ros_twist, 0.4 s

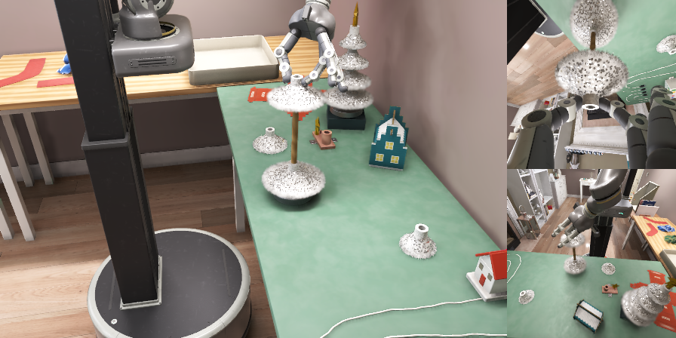R 410 -211 353, -35 -50 -79, 82 -58 0, 25, tips 0 -27 176, 30 108 170, 0 21 178, -30 96 176. Camera 147 -1252 793, 12 83 -55, 99 -15 -2

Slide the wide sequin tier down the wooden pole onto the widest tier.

twist: {linear: {x: 0.000, y: 0.000, z: -0.126}, angular: {x: 0.00, y: 0.00, z: 0.00}}
gripper: {position: 0.010}
thumb: {thumb_x: 0.000, thumb_y: 0.000, thumb_z: 0.000}
index: {index_x: 0.000, index_y: 0.000, index_z: 0.000}
middle: {middle_x: 0.000, middle_y: 0.000, middle_z: 0.000}
ring: {ring_x: 0.000, ring_y: 0.000, ring_z: 0.000}
